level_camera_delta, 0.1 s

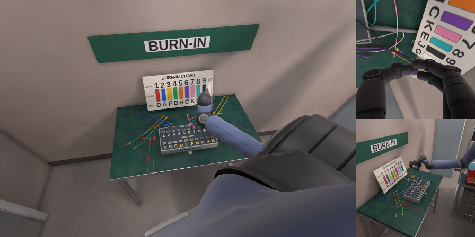R 198 754 777, 25 67 70, -36 -60 71, 1, tips 0 -16 159, 15 3 160, -15 14 161. Base. Head -35 50. Camera 952, 0 77 64, 100 0 0

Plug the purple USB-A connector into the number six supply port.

R455497506521517526499t500509495i500495497m500491496 B500500499 E501500
